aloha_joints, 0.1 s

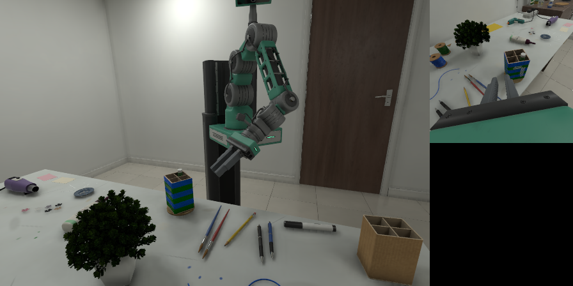R joints 1 17 34 106 56 12 -120, 425 -278 138, 3 -81 -59, -98 -13 13, 20. Torso joints 525. Camera 1009 -512 392, -90 35 -25, 37 93 -4
[0.010, 0.291, 0.586, 1.847, 0.972, 0.208, -2.100, 0.18, 0.525]

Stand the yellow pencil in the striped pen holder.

[0.092, 0.282, 0.517, 1.795, 0.738, 0.309, -2.280, 0.18, 0.525]
